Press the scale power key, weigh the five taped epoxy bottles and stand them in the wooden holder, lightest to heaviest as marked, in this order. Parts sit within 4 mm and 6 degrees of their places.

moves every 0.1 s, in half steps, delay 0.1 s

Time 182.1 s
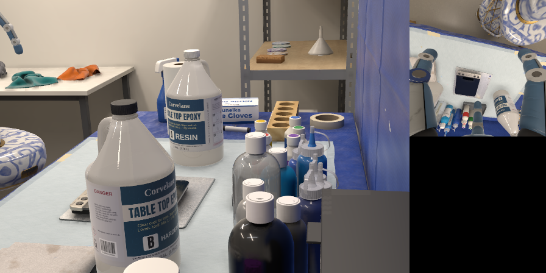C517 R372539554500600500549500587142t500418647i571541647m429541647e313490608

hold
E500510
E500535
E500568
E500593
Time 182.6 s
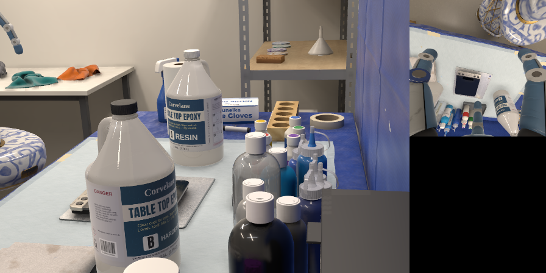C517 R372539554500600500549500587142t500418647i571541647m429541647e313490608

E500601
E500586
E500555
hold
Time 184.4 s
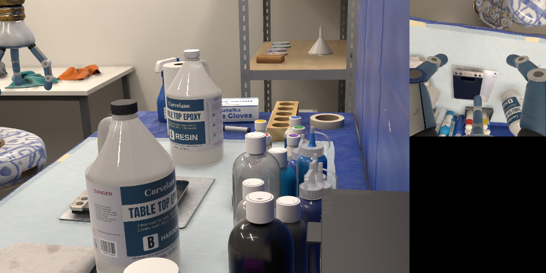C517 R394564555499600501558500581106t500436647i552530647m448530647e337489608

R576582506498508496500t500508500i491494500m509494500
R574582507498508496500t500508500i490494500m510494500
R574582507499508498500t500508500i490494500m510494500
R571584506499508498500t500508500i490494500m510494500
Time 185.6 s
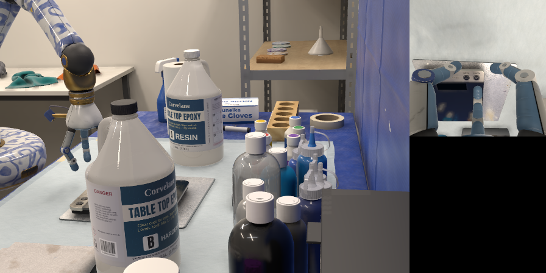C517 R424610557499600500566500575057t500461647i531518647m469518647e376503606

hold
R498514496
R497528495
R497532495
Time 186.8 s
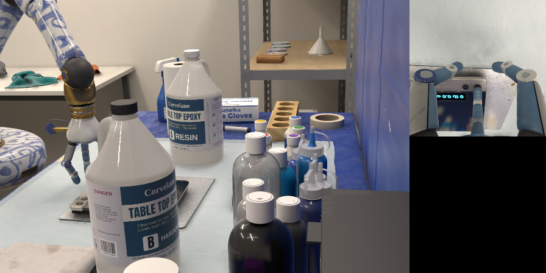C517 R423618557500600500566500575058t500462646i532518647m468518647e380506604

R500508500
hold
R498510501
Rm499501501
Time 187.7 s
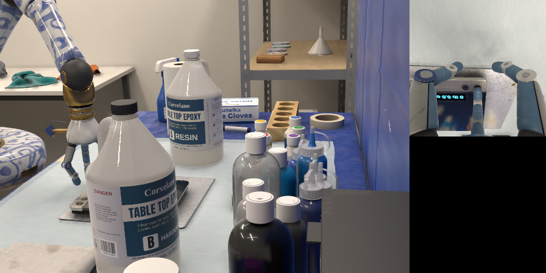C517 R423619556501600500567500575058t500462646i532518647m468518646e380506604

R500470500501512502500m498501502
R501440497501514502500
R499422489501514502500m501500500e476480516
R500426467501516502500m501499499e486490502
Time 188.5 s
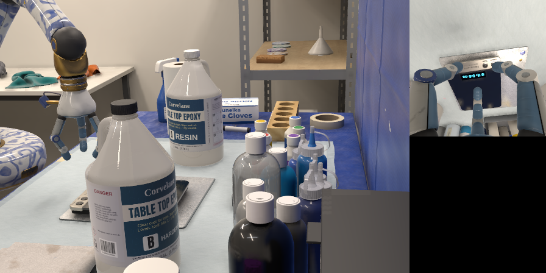C517 R424597540500600500580500560058t500462646i532518647m468518647e377505600

R504474401498514501500
R502476406498516501500
R502476415499514498500
R502482433499508498500
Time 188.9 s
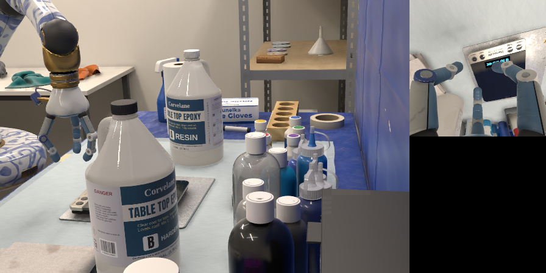C517 R424592520500600500586500551058t500462646i532518647m468518647e382513587

R500488453
R500494478
hold
hold
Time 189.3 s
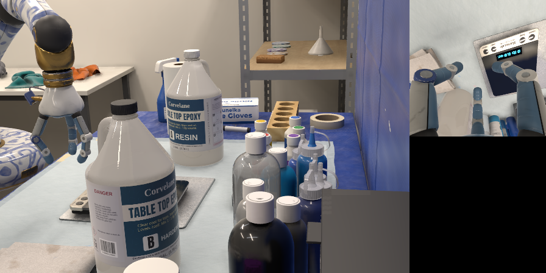C517 R424591514500600500587500550058t500462646i532518647m468518647e383516583

hold
R500498500
R500490500e504494503
R500476500e504478503
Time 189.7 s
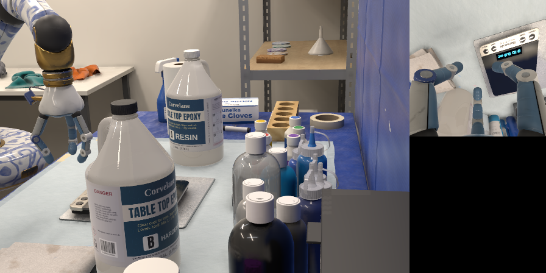C517 R424590514500600500587500550058t500462646i532518647m468518647e383515583

R500462500e503464501
R500450500e499456498
R500448500e497456499
R500452500e499458498
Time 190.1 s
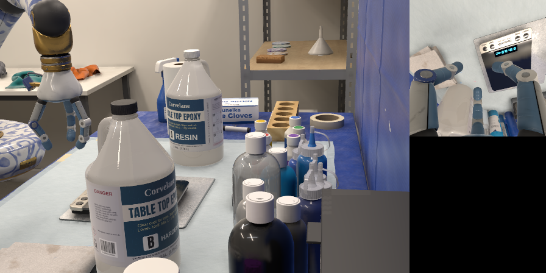C517 R424579514500600500587500550058t500462646i532518647m468518647e383506583

R500458500e500460500
R500460500e500460500
R500462500e500460500
R500462500e502460499
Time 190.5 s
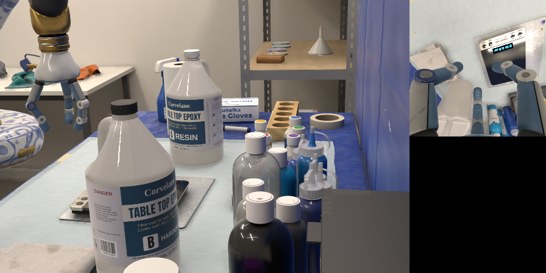C517 R424571514500600500587500550058t500462646i532518647m468518647e383498583

R500470500e503460501
Re503474501
R500496500
hold
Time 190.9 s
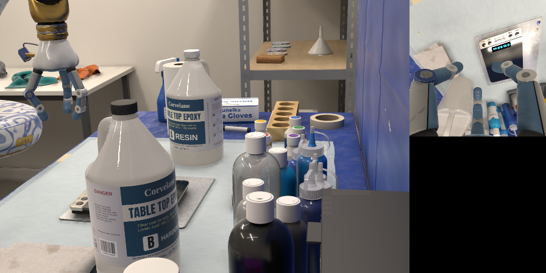C517 R424568514500600500587500550058t500462646i532518647m468518647e383492583

hold
hold
hold
B503500502
B508501506
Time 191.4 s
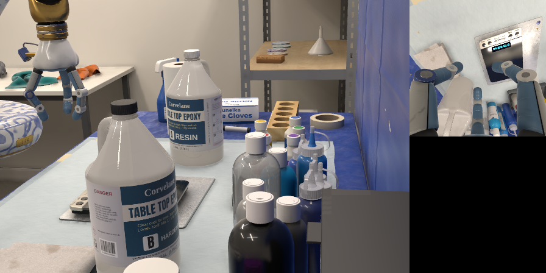C517 R425567514500600500587500550058t500462646i532518647m468518647e383492583

B513501510
B519502514
B525503518
B530503522
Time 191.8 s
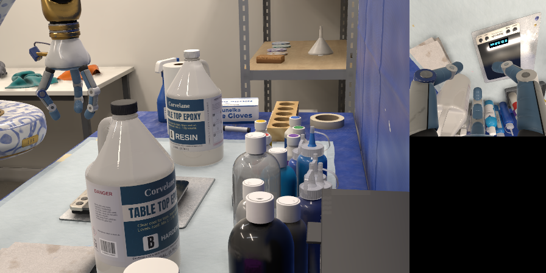C517 R434567515500600500585500553058t500462646i532518647m468518647e392492583

B533503525
B537504528
B540505530
B542505531
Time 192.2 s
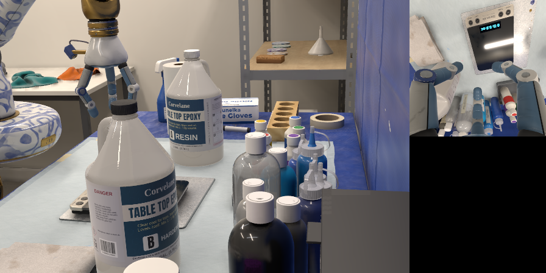C517 R459567519500600500580500560058t500462646i532518647m468518647e409492583

R500500500 B543505532
B543505532
B542505532
B541505530
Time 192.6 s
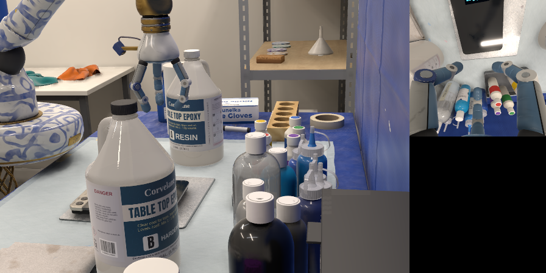C517 R481567525500600500575500567058t500462646i532518647m468518647e429492585

B539504528
B535504526
B531503524
B526503520
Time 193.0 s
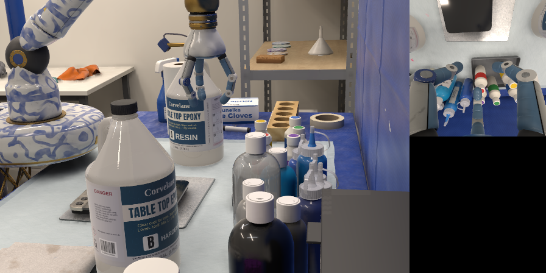C517 R503568533500600500569500572058t500462646i532518647m468518647e446492588

B521502516
B516501511
B510501507
hold
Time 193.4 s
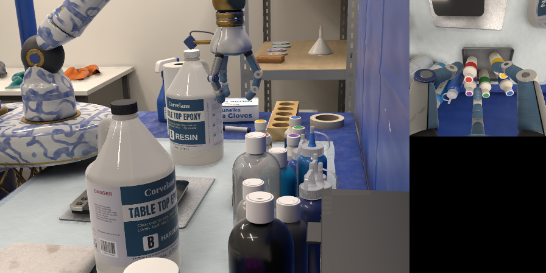C517 R514567538500600500566500575058t500462646i532518647m468518647e453492590

hold
hold
hold
hold
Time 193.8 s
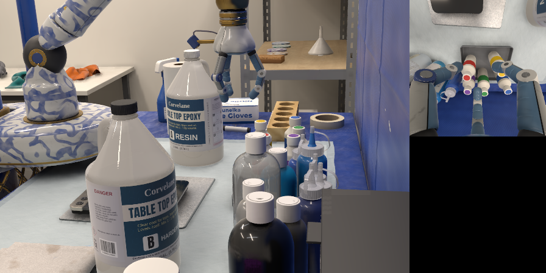C517 R515567538500600500566500575058t500462646i532518647m468518647e453492590

hold
hold
R502500498500498500500
R511506491500486500500
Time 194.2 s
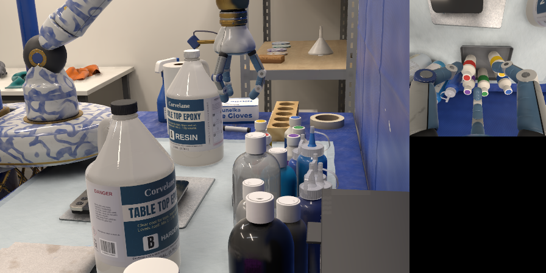C517 R515567538500600500566500576058t500462646i532518647m468518647e453493590

R522514481500472500500
R539524470500466500500
R550532460500466500500
R552542458500466500500
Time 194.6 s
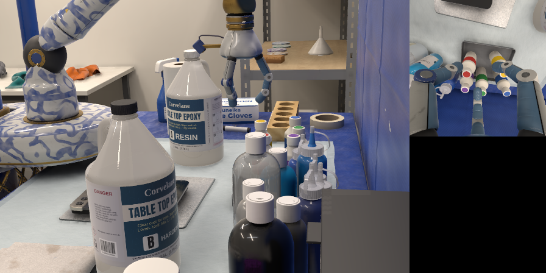C517 R521571533500600500550500587058t500462646i532518647m468518647e459502582

R546546463500466498500
R531542474500466498500
R515532486500468498500
R506518495500478498500
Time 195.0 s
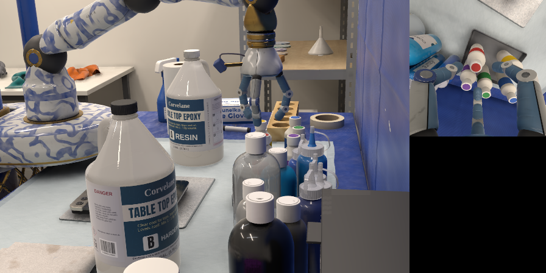C517 R529580526499600500526500596058t500462646i532518647m468518647e463514573

hold
hold
hold
R498522502t500505500i495497500m505497500
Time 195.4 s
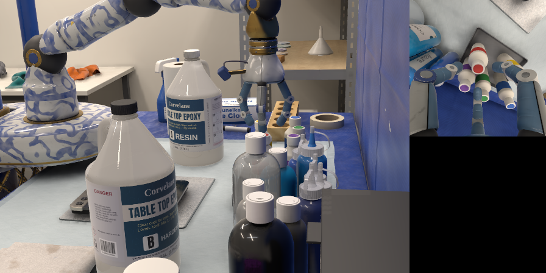C517 R529581526500600500520500598058t500462646i532518647m468518647e463514573

R498544502t500511500i490494500m510495500
R500544500t500512500i489494500m511494500
R500532500t500512500i489494500m511494500
R498518500t500512500i489494500m511494500
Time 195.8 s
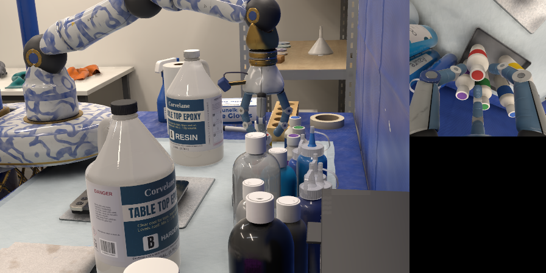C517 R529589526500600500520500598037t500473646i523513647m477514647e464515574

Rt500503499i496498498m504498498
Rt500510496i486492493m513492493
Rt500519490i475485483m524486484
Rt500525485i469482477m530482478
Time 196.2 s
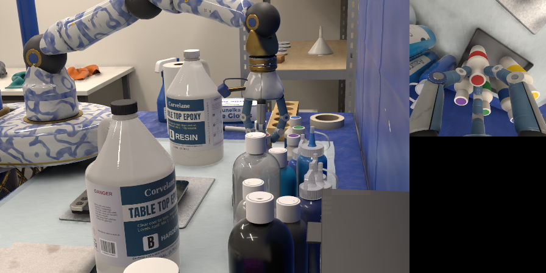C517 R529590526500600500520500598024t500480646i517510646m483510646e464515574

R500498500t500520490i476486485m523487486
Rt500517492i479487487m520488488
R500494500
R500478500
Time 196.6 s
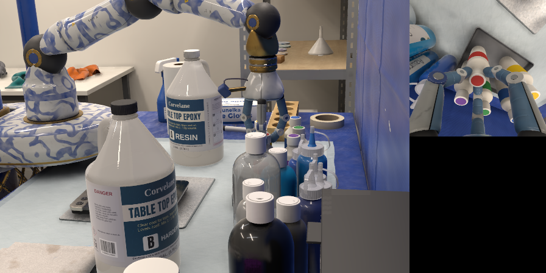C517 R529590526500600500520500598022t500480646i516510646m483509645e464515574

R496458500500502500500
R482444502500508500500
R462440504500516500500t500519490i479485486m521487487e481448524
R432458505500520500500t500522488i476484483m524485484e468426540
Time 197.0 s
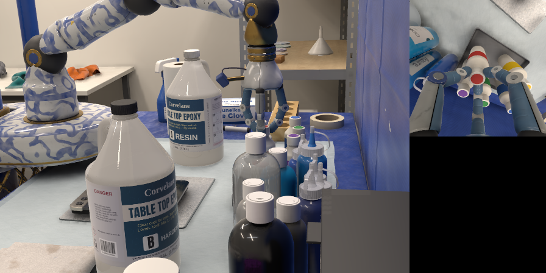C517 R527582527500600500524500597022t500480646i515510646m484510645e461508577

R406480508500520500500t500524486i474482480m527483481
R390494508500520502500t500525485i473481479m527482480
R386498511500520502500
R386498511500520502500t500525486
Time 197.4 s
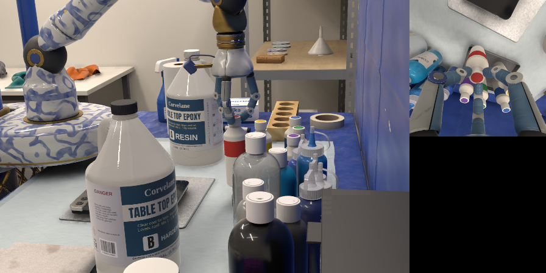C517 R507578528501600500538500592021t500480646i515510645m485510645e450490585

R388498510500520502500e443444526
R388498508500520502500e444450524
R388498510500520502500e440454519
R386498511502520502500e437458515
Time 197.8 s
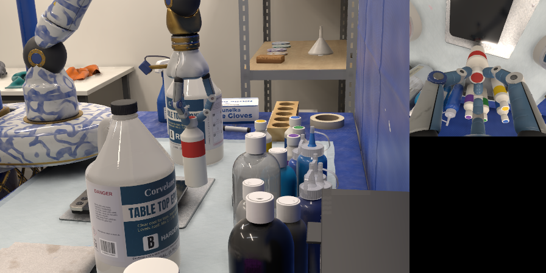C517 R484578531501600499551500586021t500480646i515510645m485510645e437478590

R386498511502520504500e435462511
R388500510500520504500m526481481e433466509
R394504508500520502500e434472507
R416518505500512502500
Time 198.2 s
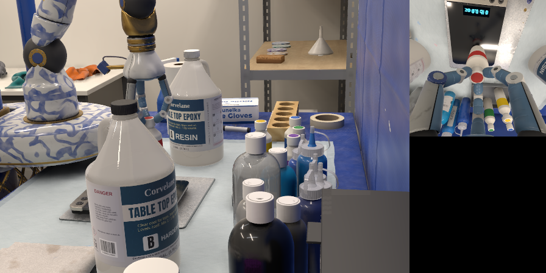C517 R460578534501600500564500577021t500480646i515510645m484510645e422471593

R442532504i474480480m526480480
R470536501
R488528499
R494520501t500524486i472483479m529483479
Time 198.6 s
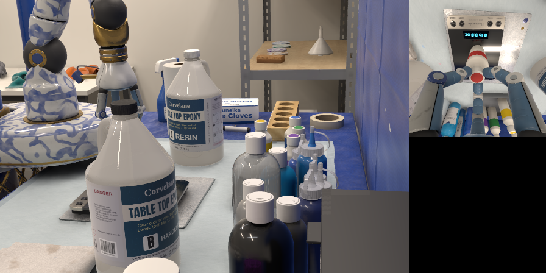C517 R450583534501600500566500575021t500480646i515509645m484510645e420470592

hold
R498518500
hold
Rt500518491i478486486m522486486
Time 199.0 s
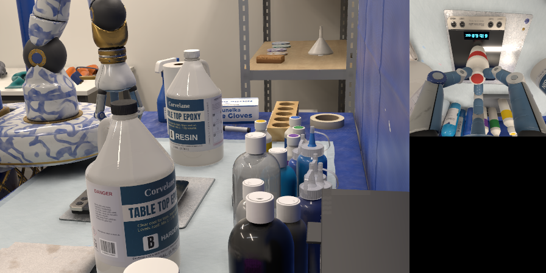C517 R449583534501600499566500575021t500481645i514510644m484511644e420470592

Rt500506498i492495497m508495497
R498516500t500499500i500500501m500500501
Rt500498500i501500500m499500500
Rt500498500i501500500m499500500
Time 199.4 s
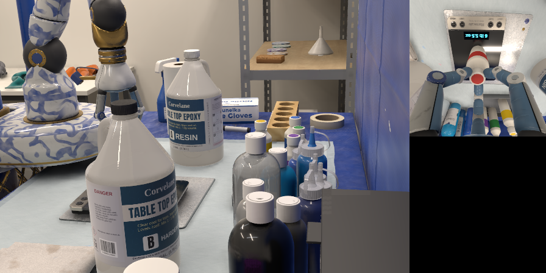C517 R449585534500600500566500575025t500479645i516512645m482512646e421471591

Rt500498499i502500499m499500499
Rt500494500i507503500m495502500
R502500500t500487501i513506501m489505501
Rt500490501m489505501
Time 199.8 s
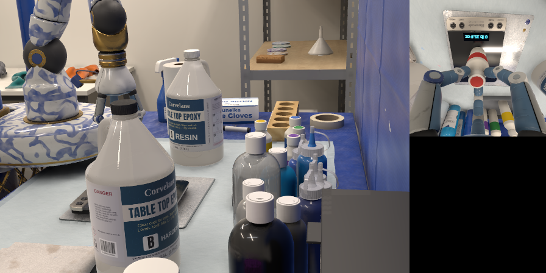C517 R449585534500600500566500575033t500474645i519513645m480513645e421471591

R500502500t500494501m493503501
R500504498i503501501
R500506498
R500506498
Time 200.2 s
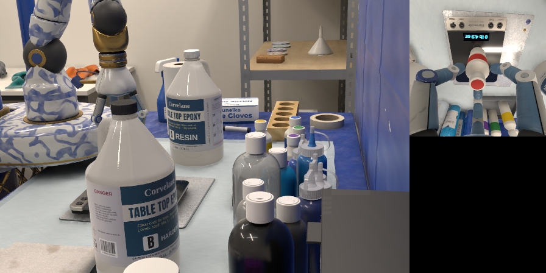C517 R449586534500600500566500575052t500466646i529517646m471517646e422471591

R498506498
R498506498
hold
hold
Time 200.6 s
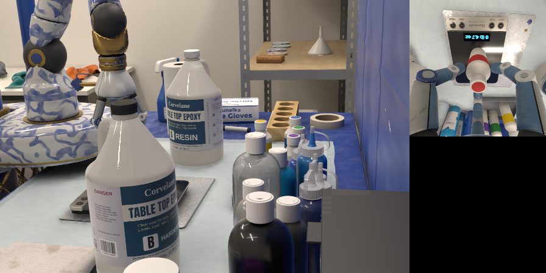C517 R449587534500600500566500575052t500466646i529517647m471517646e423472590

hold
R506488499t500504500i495497500m504497500
R512478501t500510500i490494500m509494500
R508484501t500511500i490494500m510494500
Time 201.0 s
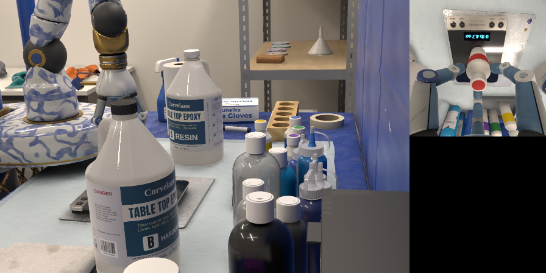C517 R450585534500600500566500575043t500470646i525515647m474515646e422471591

Rt500511500i489493500m510494500
Rt500511500i494496500m510495500
Rt500506498i491495496m508495497
Rt500514493i480488488m519489489
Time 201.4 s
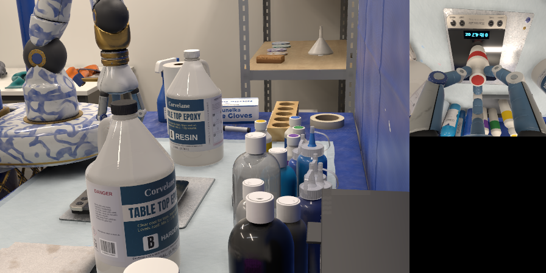C517 R450584534500600500566500575025t500480647i518511647m482511647e422471591

Rt500520488i472483480m527484481
Rt500516491i478487486m521488486
R500496500
R502478502
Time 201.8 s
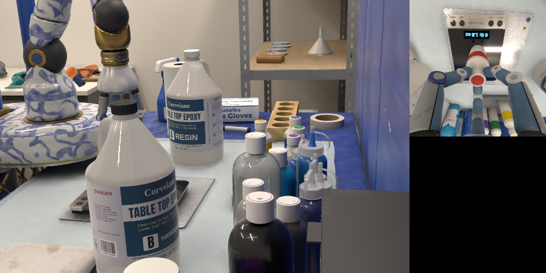C517 R450584534500600500566500575022t500480645i517509646m483509646e422471591

R511460507
R531452523
R555452540t500517491i477487485m522488486
R576458554t500520489i474486482m524486483
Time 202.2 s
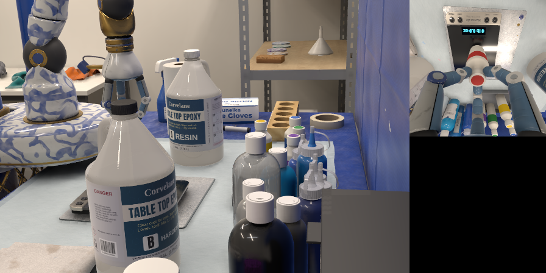C517 R457575538500600500566500575022t500480645i517509646m484509646e416469595

R583466563t500522488i471484479m527484480
R588472565t500523487i470483478m528483479
R588474565e531508527
R588474565
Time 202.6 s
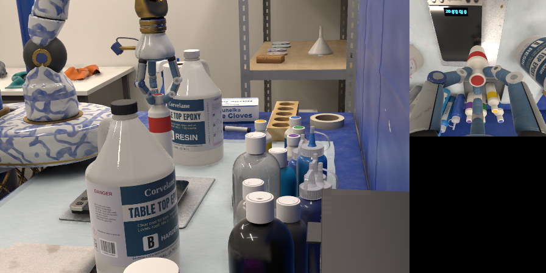C517 R478568553500600499566501575022t500481645i516509646m484509645e420470600

R588472565
R588476565
R590482565
R590490565
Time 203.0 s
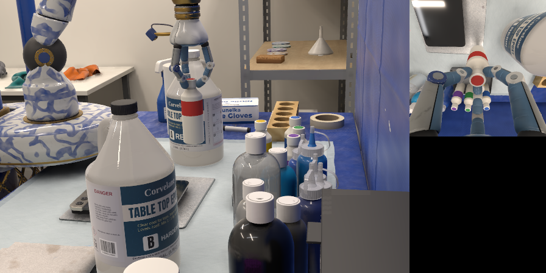C517 R494564565500600500566501575022t500481645i516509646m484509645e429473605

R590496565
R590498567
R590500567e557542528
R590500567500500498500
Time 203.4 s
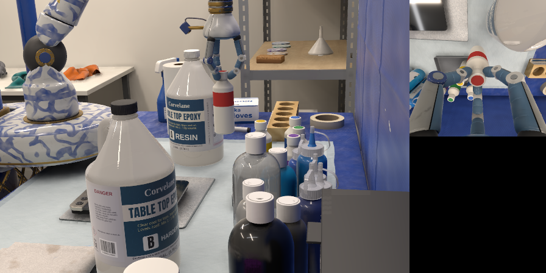C517 R514563579499600500566501575022t500481645i516509646m484509645e441481610

R590500565
R590500565
R588504567
R574518572
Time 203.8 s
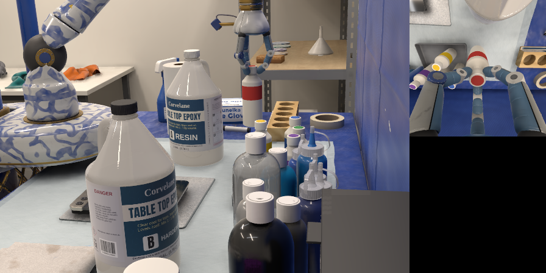C517 R533564593499600499566501575022t500481645i516509646m484509645e455494613

R559536578
R538550584
R520558588
R510562591e505530548
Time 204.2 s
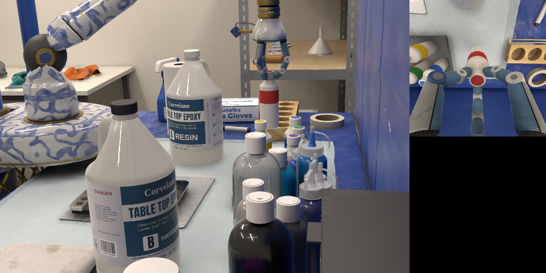C517 R542575613499600500566501575022t500481645i516509646m484509645e461504619

R507564586e507534547
R507566566
R505562542
R502548518
